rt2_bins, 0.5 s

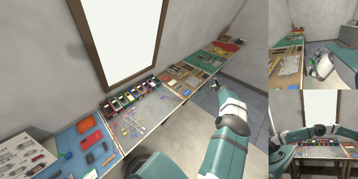R 895 240 211, 34 60 -72, 88 -47 2, 4, tips 12 33 107, 19 59 107, 6 45 63. Base. Head 52 50. Camera -12 234 825, 40 51 -77, 79 -62 0

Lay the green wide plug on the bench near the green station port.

0 131 127 156 129 128 128 255 128 120 132 127 134 133 128 128 127 128 128 128 128 128
